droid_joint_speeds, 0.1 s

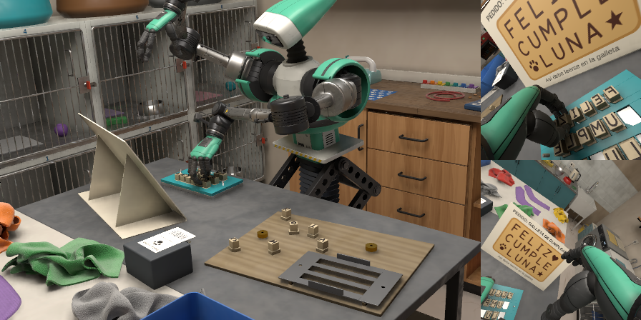R joints 128 39 -69 94 -95 107 -126, 479 -131 425, 0 0 -100, 100 0 0, 96, tips 15 -12 123, 21 106 124, 4 106 125, -13 107 122, -28 104 102. L joints 98 22 -99 116 49 -96 112, 450 -9 44, 3 -1 -100, -96 -28 -3, 15, tips 14 -32 124, 23 -62 125, 6 -62 125, -10 -43 56, -22 -42 51. Torso joints 224. Base. Camera 1272 1498 667, -52 -80 -32, -83 56 -6

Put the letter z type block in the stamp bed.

[0.00, 0.00, 0.00, 0.00, 0.00, 0.00, 0.00, 0.00, 0.000, 0.000, 0.000, 0.000, 0.000, 0.000, 0.000, 0.000, 0.000, 0.000, 0.000, 0.000, 0.000, 0.000, 0.000, 0.00, 0.00, 0.00, 0.00, 0.00, 0.00, 0.00, 1.00, 0.000, 0.000, 0.000, 0.000, 0.000, 0.000, 0.000, 0.000, 0.000, 0.000, 0.000, 0.000, 0.000, 0.000, 0.000, 0.000, 0.000, 0.000, 0.00]
